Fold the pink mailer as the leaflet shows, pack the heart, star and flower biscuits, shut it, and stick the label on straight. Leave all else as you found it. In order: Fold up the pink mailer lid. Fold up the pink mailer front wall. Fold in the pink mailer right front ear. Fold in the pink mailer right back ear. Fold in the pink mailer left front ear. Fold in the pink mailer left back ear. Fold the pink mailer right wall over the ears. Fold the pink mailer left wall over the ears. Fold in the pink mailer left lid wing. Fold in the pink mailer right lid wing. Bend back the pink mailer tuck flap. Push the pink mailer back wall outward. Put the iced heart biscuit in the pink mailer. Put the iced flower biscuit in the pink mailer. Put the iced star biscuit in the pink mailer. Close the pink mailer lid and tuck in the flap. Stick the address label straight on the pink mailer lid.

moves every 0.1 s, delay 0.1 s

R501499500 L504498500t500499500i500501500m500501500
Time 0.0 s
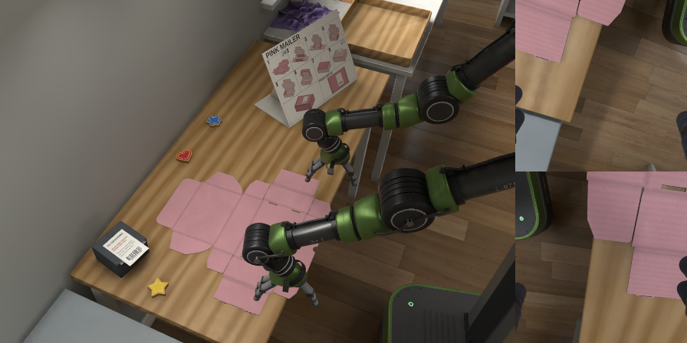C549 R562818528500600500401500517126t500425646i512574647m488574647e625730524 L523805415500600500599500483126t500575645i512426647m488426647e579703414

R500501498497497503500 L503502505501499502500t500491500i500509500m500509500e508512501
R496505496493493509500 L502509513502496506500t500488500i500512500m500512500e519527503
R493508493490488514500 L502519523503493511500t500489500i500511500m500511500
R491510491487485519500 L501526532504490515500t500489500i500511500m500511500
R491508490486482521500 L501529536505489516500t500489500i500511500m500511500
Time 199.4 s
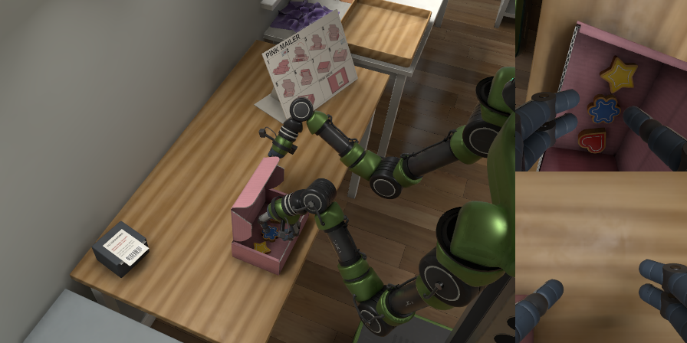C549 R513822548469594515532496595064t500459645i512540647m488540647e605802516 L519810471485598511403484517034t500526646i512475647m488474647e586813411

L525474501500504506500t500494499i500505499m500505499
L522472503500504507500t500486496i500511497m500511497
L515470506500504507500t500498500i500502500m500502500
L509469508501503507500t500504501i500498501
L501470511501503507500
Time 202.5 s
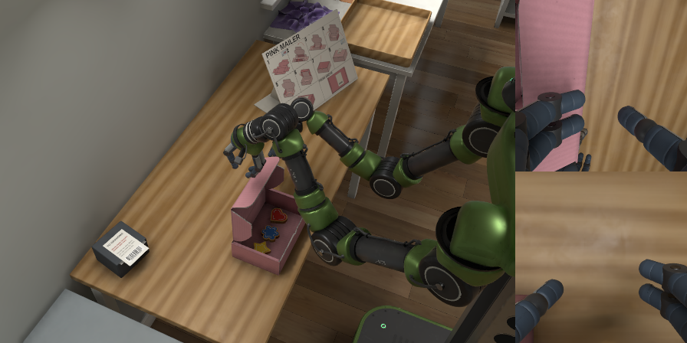C549 R513822548469594515532496595064t500459645i512540647m488540647e605802516 L493770496487599506408486537027t500523645i512478647m488479646e555782444

Rt500508500i500494500m500494500 L508516495495501491500
Rt500503500i500497500m500498500 L513521493495500490500
R500499498t500500501i500499500 L517521491496500492500
R495501489500500499500t500497500 L521518489
R488503478499500498500t500498500 L524514488500500499500
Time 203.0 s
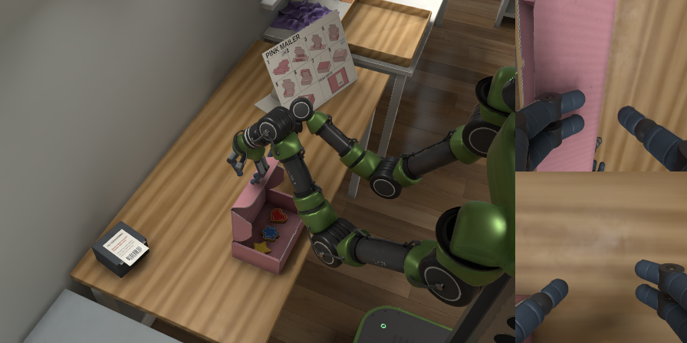C549 R513822548469594514532496595058t500462645i512537647m488537647e605802516 L497777495497600501408497538027t500523645i512478647m488479646e555783443

R478506464499500497500i500501500 L525512487501500501500
R471508452498500496500 L525511487501500502500
R466509443498500496500 L524512487501500503500
R466509438498500496500 L524512487502500503500
R467509435498500497500 L524514487502500504500
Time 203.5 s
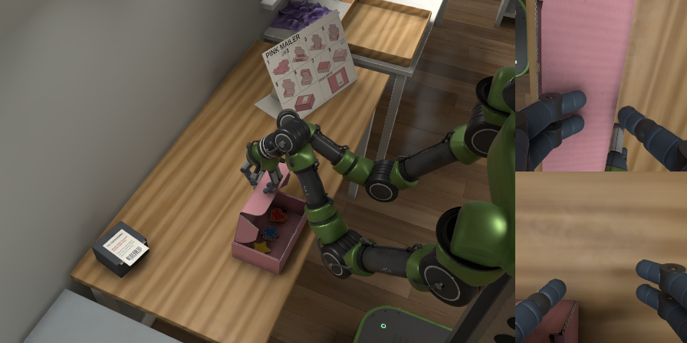C549 R504825533473596513532496595060t500461645i512538647m488538647e600801511 L506782490495600502408495538027t500523645i512479646m488479646e562790439

R470508434498499497500 L524515488502500504500
R476507440499500497500 L523516489502500504500i500498501
R484507448499500498500 L523517489502500504500m500499501
R495506462499500499500 L522518489502500504500i500498501
R505506476 L521520490502500504500
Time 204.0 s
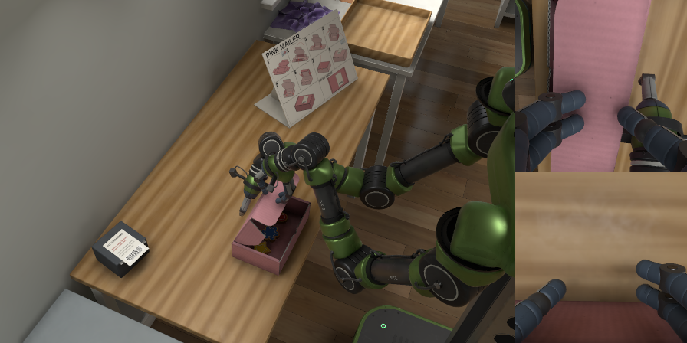C549 R494828509478597511532497595060t500461645i512538647m488538647e593798503 L515787486489599505408488538027t500522645i512478647m488478647e570799433

R507505487 L520521491501500504500i500499500
L518521492501500503500t500503502
L512516494
R502501499 Lt500506503i500501500
L502507499500500500500t500509503
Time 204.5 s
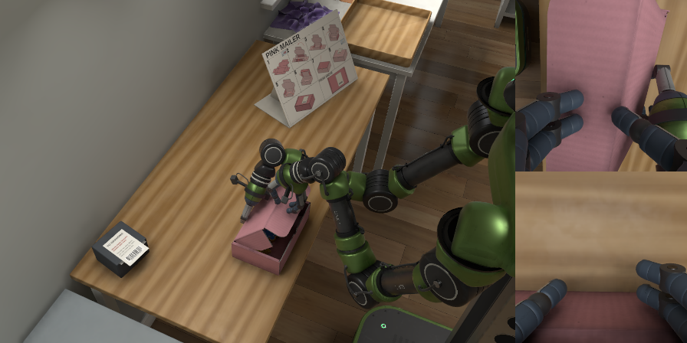C549 R495830505478597510532497595059t500462645i512538647m488538647e595799500 L522793483484598507409482538025t500519644i512477647m488477647e580806425

Lt500508503
Lt500504501m500501499
Rt500498501 Lt500500499
Lt500497499
Lt500497499
L501500499500500501500
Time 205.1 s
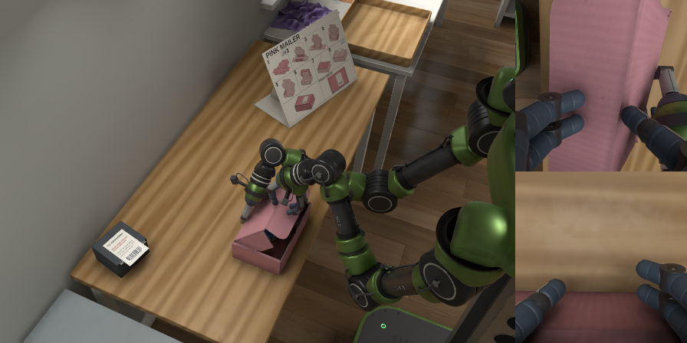C549 R495830505478597510532498595061t500460646i512538647m488538647e595799500 L522794483484598507409483538030t500525646i512478647m488478646e580807425

L502504499502500505500t500498499
L504508498505500509500t500497499i500501499
Rt500501499 L505512497507500513500
L505514497507500515500
L504517497507501514500i500501500m500500501
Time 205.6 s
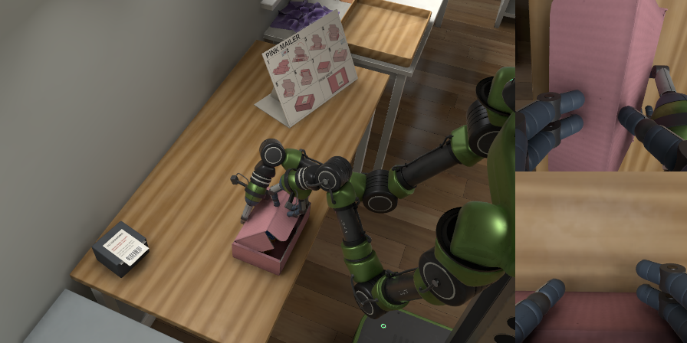C549 R496830505478597510532498595060t500460646i512538647m488538647e595799500 L523796483475596512411472536028t500523645i512478646m488477646e584809421

L503519498505501511500
L500520499503500506500m500501501
L497519501500500500500
L496514501m500502500
hold
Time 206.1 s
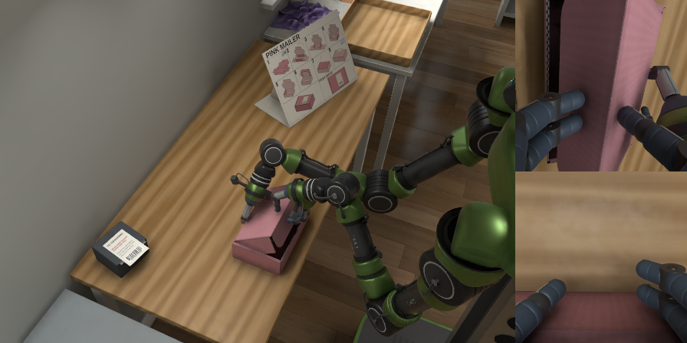C549 R496830505478597510532497595060t500461645i512538647m488538647e595799500 L523803482466593516414462536028t500522645i512478646m488477647e592814411

hold
Li500502500
Lm500503500
hold
L500503500500500501500
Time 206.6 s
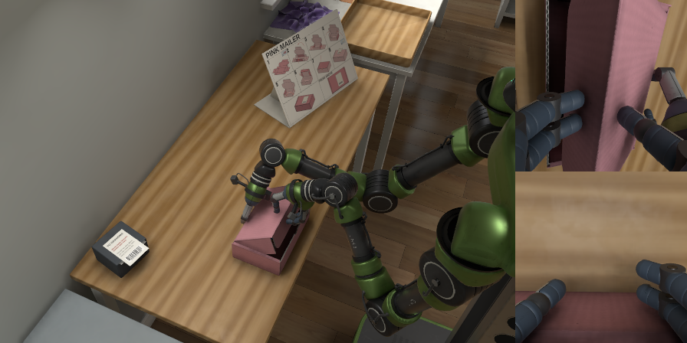C549 R496830505478597510532497595060t500461645i512538647m488538647e595799500 L523804482467593516414464536028t500522645i512478646m488477647e591814411

L501509499502500505500t500501500m500503499
Rt500500501 L504516497505499510500
L507522496507499514500m500503499
L509524495508500517500
L510524494508500518500
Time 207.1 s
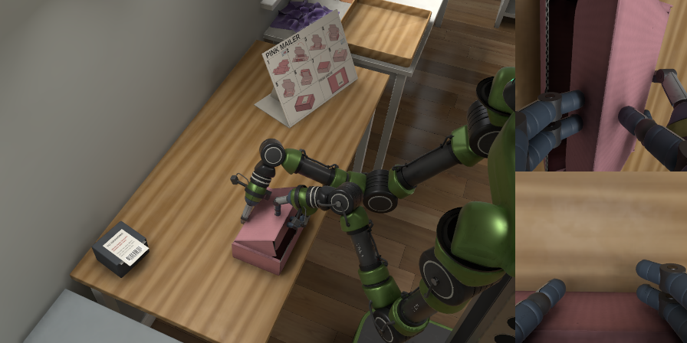C549 R496830505478597510532497595060t500461646i512538647m488538647e595799500 L524808482458589519418454533028t500523645i512478646m488478646e596816405

L510522495508500518500
Rm500501500 L507516496506500513500
hold
Rt500501499 Lt500498500
Lm500502500
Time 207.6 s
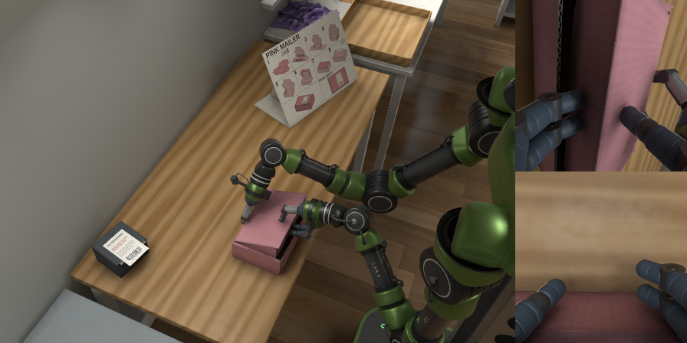C549 R496830505478597510532498595060t500461646i512538647m488538647e595799500 L527815481443578526427438529029t500525645i512478646m488478646e604818390

Lm500502501
hold
Lt500502500i500496500m500497500
L502501499500500500500t500511500i500487500m500488500
Rt500499500m500500499 L504502498499500499500t500513500i500485500m500486500
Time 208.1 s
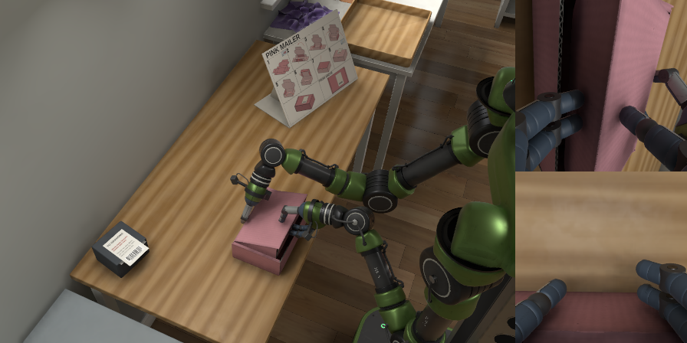C549 R495830505478597510532497595060t500461645i512538647m488538647e595799500 L527815481443578526428437529031t500525646i512476647m488476647e605818389

L506503498499500498500t500510500i500486500m500488500
L507504497499500498500t500503500i500491500m500492500
Rm500500501 L508504497499500497500i500499500m500498500
Rm500500501 L509504496499500497500m500501500
L508504497498500497500t500493499i500504500m500506500
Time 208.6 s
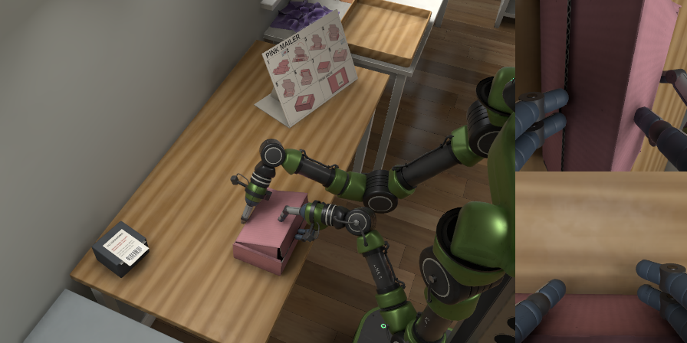C549 R496830505478597510531497595060t500461645i512538647m488539646e595799500 L529816480445580525426440530057t500537646i512464647m488463647e605818388

L508504497498500497500i500506499m500506499
L508506497498500497500
L509508497499500497500t500493499i500505500m500504500
L508512497i500504500m500503500
L507515497t500493499
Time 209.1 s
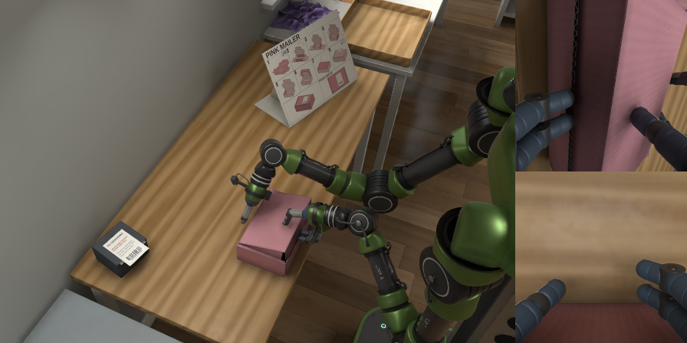C549 R496830505478597510531497595060t500461645i512538647m488538647e595799500 L532818479448582524424443531046t500533645i512470646m488469646e605818388

L505517497t500494499i500503500m500503500
L504517498m500502500
L503516499t500497500i500501500m500501500
L502514499t500499500m500499500
L502510499t500505501i500495501m500495501
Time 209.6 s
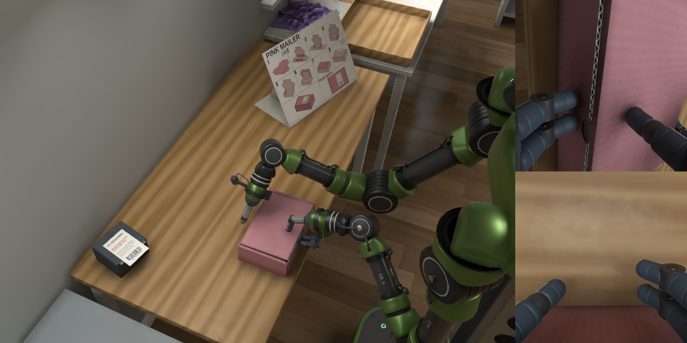C549 R496830505478597510531497595060t500461645i512538647m488538647e595799500 L533825478449583524423444531040t500529645i512472646m488472646e607817384

Lt500507501i500494501m500494501
Lt500507500m500495500
Lt500505500i500497500
Lt500503500
hold
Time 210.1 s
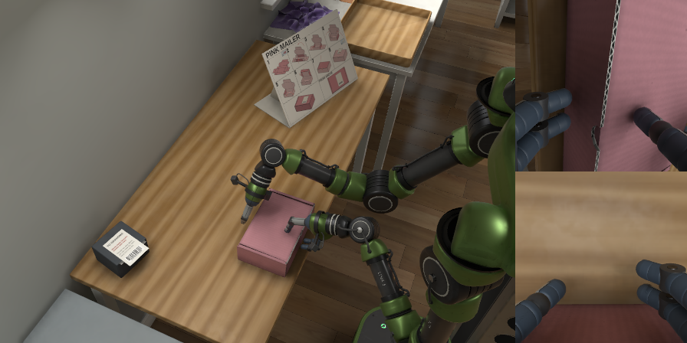C549 R496830505478597510531497595060t500461645i512538647m488538647e595799500 L534827478449583524424444531053t500537645i512467647m488466646e607817383

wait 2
Lt500499500
hold
Lt500498500
hold
L501500501t500498500
Lt500498500
Lt500498500
Lt500498500
Lt500498500
R498496501 L501494500t500499500i500509500m500508500
R493491505 L501484499499501499500t500500499i500512500m500512500
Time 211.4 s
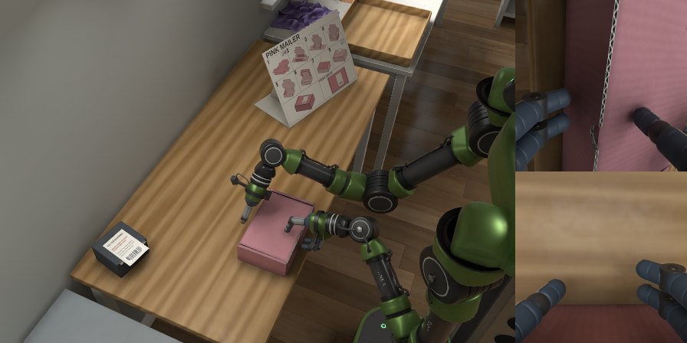C549 R496830505478597510531497595060t500461645i512538647m488538647e595799500 L534827478449583524423444531052t500536646i512466647m488466646e607817384

R493481511501501501500 L503470498499501498500t500500499i500511500m500512500
R500471519502501503500 L507457496498500496500t500494499i500501499m500501499
R508462524503500505500 L506454493500499493500t500484497i500506497m500505498
R515459527503500506500 L497460491504497489500t500494501i500502500m500502500
R517462525503500506500 L482474488510494485500t500494501i500500501m500500501
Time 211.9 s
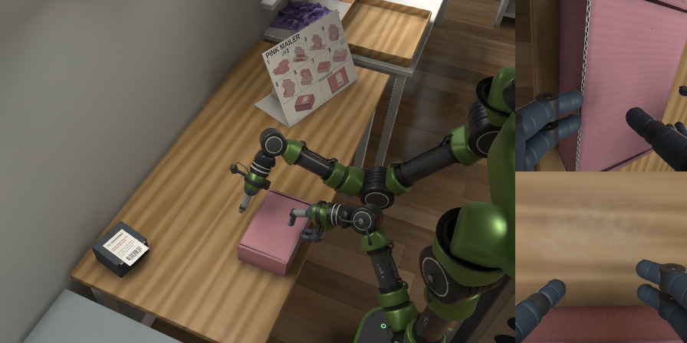C549 R495821511475596512532496595060t500461645i512538647m488538647e593798502 L535814477453585523421448531032t500527644i512478645m488477645e605818388

R515469521502500505500 L466488487516491481500t500494499i500507499m500507499
R511478515502500504500 L451498485522487478500t500498501i500501501m500501501
L438504483528483474500t500495499i500504499m500504499
L430507481533479471500t500487496i500509497m500509497
L427509480535476470500t500500501i500498501m500499501
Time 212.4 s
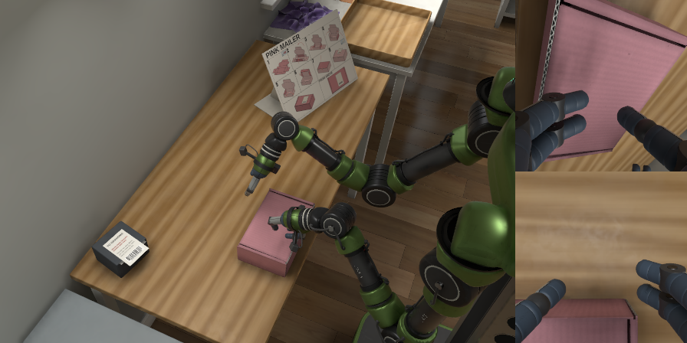C549 R499811518469594514532496595060t500461645i512538647m488538647e595799505 L519811472473587541406468507023t500521645i512481646m488481646e600817395

L427509479535474470500i500496501
L428509480535472471500t500507503m500494502
L429509480535471471500
L431510481535470472500
L433510481534469472500
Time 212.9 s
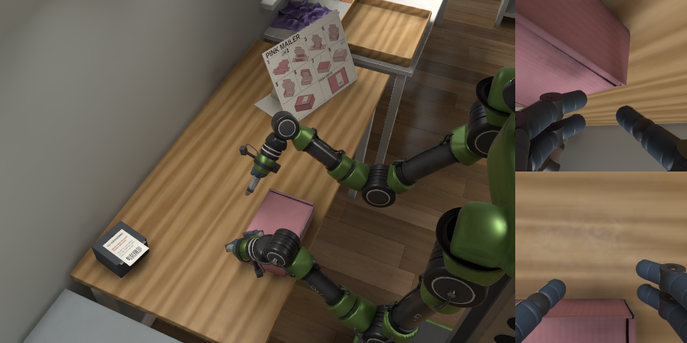C549 R499811518469594515532496595060t500461645i512538647m488538647e596799505 L491815465485567572407514467025t500522646i512479646m488479647e587815398

L435510482534468473500
L437510483534467474500
L438510483534466474500
L439509484533466475500
L440509485533466475500
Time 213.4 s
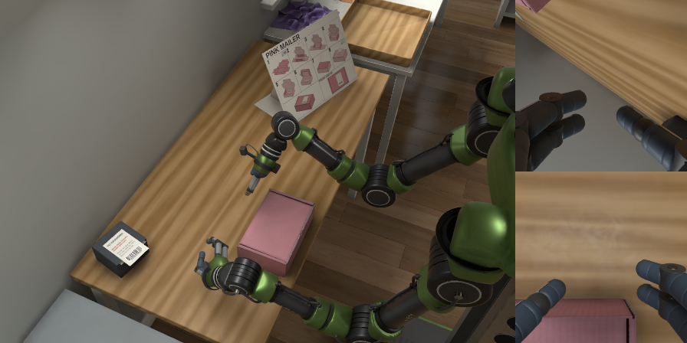C549 R499811518469594515532496595060t500461645i512538647m488538647e596799505 L465818459468536588440564452025t500522646i512479646m488479647e575812397

L441509486533465475500
L442509486533464476500
L444508487532465477500
L447508488531466478500
L454506490527470481500
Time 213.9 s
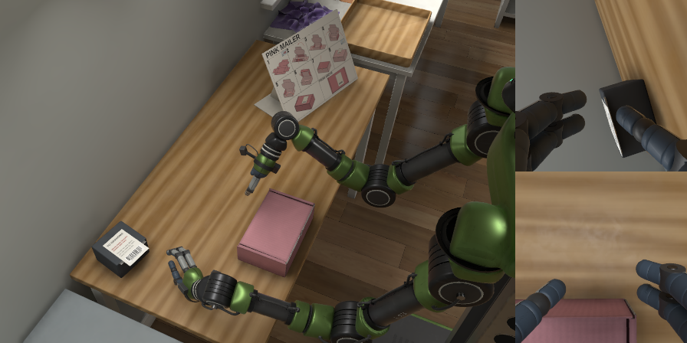C549 R499811518469594515532496595060t500461645i512538647m488538647e596799505 L441821453437513576485595471025t500522646i512479646m488479647e564808397

L464505492522476485500
L476503494515483489500
L487501496
hold
hold
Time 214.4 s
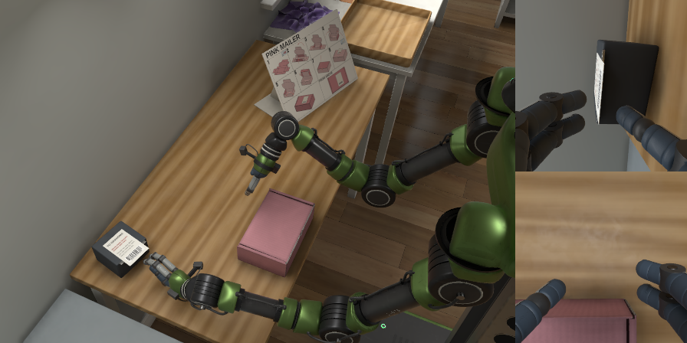C549 R499811518469594515532496595060t500461645i512538647m488538647e596799505 L429823449420509559507600495025t500522646i512479646m488479647e557804399

hold
hold
L492500507
L484502514
L477501519
L477502520
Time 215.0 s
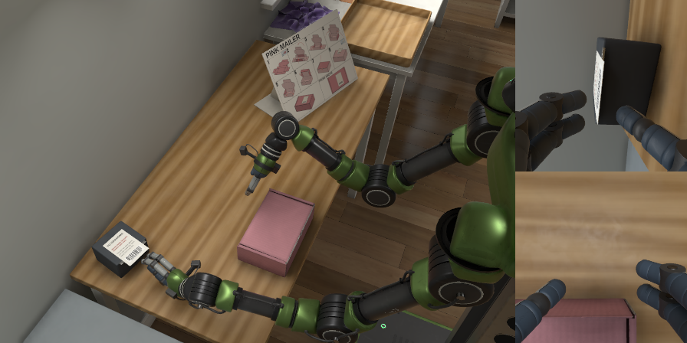C549 R499811518469594515532496595060t500461645i512538647m488538647e596799505 L426823451420509559507600495025t500522646i512479646m488479647e554802400

L478500518
L481499515
L487498510
L493498506
hold
